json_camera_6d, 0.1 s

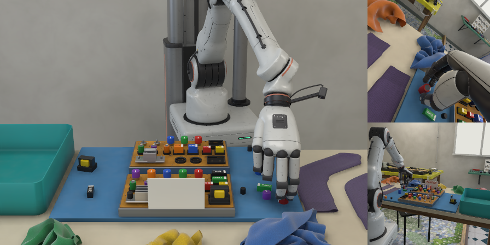R 242 157 1306, 1 93 37, -10 37 -92, 30, tips 21 41 177, 34 92 178, 9 92 178, -14 57 94, -30 55 84. Base. Camera 684, -1 -93 -37
{"arm": {"position": [0.242, 0.157, 1.306], "rotation": [0.995, 0.027, -0.099, -0.102, 0.367, -0.925], "gripper": 0.030, "thumb": [0.021, 0.041, 0.177], "index": [0.034, 0.092, 0.178], "middle": [0.009, 0.092, 0.178], "ring": [-0.014, 0.057, 0.094], "little": [-0.030, 0.055, 0.084]}, "base": [0.000, 0.000, 0.000]}

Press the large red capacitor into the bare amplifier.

{"arm": {"position": [0.242, 0.156, 1.306], "rotation": [0.995, 0.027, -0.099, -0.102, 0.367, -0.925], "gripper": 0.023, "thumb": [0.021, 0.047, 0.177], "index": [0.034, 0.086, 0.178], "middle": [0.009, 0.086, 0.178], "ring": [-0.014, 0.057, 0.093], "little": [-0.030, 0.055, 0.084]}, "base": [0.000, 0.000, 0.000]}
